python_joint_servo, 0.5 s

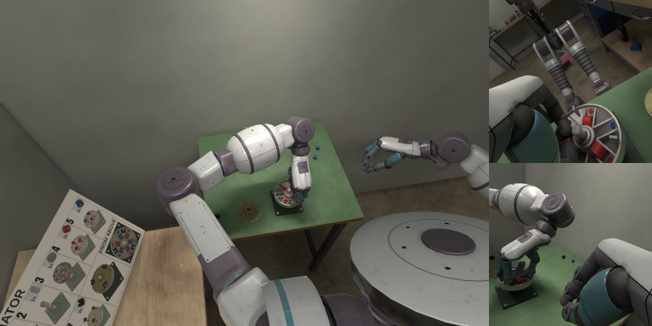R joints 51 76 -21 126 108 -46 -3, 564 -222 185, -8 50 -86, 75 60 28, 0, tips 20 51 152, 30 65 155, 6 64 154. L joints 105 30 -83 101 115 -100 -100, 562 24 70, 0 0 -100, 100 10 0, 4, tips 25 -40 133, 27 -74 136, 9 -55 85. Torso joints 427. Base. Camera 45 285 1029, 58 -8 -81, -13 -99 0
right.servo_j([0.883, 1.328, -0.374, 2.198, 1.886, -0.798, -0.046])
right.gripper.move(0.000)
right.move_thumb(0.020, 0.051, 0.152)
right.move_index(0.030, 0.065, 0.155)
right.move_middle(0.006, 0.064, 0.154)
left.servo_j([1.825, 0.519, -1.450, 1.760, 2.006, -1.748, -1.748])
left.gripper.move(0.004)
left.move_thumb(0.025, -0.040, 0.133)
left.move_index(0.027, -0.074, 0.136)
left.move_middle(0.009, -0.055, 0.085)
torso.move(0.427)
base.move(0.000, 0.000, 0.000)

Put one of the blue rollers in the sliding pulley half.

right.move_thumb(0.021, 0.053, 0.152)
right.move_index(0.030, 0.063, 0.155)
right.move_middle(0.006, 0.063, 0.154)
left.servo_j([1.829, 0.519, -1.445, 1.761, 2.012, -1.752, -1.744])
left.gripper.move(0.003)
left.move_thumb(0.025, -0.041, 0.133)
left.move_index(0.027, -0.075, 0.135)
left.move_middle(0.009, -0.054, 0.092)
